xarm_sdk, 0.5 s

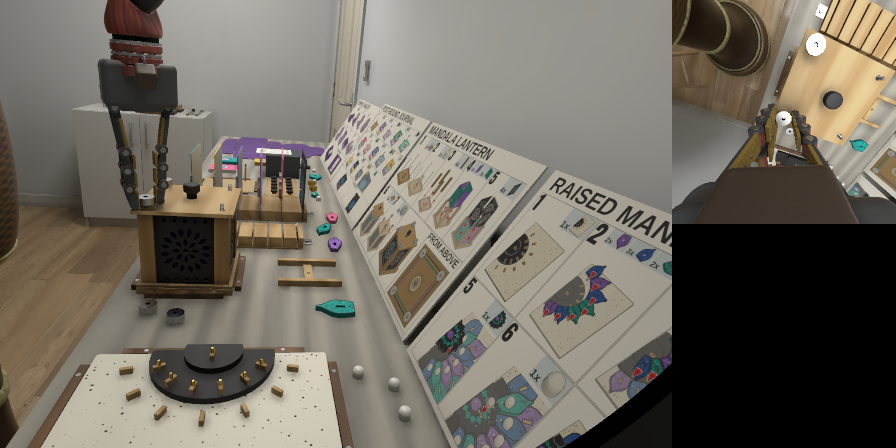R 474 52 163, 0 0 -100, 72 70 0, 22. Base. Camera 868 -489 359, -18 92 -34, 97 22 9
arm.set_servo_cartesian([473.8, 51.9, 162.9, -180.0, 0.0, 134.3])
arm.set_gripper_position(143)
base.move(0.0, 0.0, 0.0)

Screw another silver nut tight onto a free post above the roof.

arm.set_servo_cartesian([473.5, 51.3, 162.3, -179.9, 0.1, 86.1])
arm.set_gripper_position(91)
base.move(0.1, -0.1, 0.0)
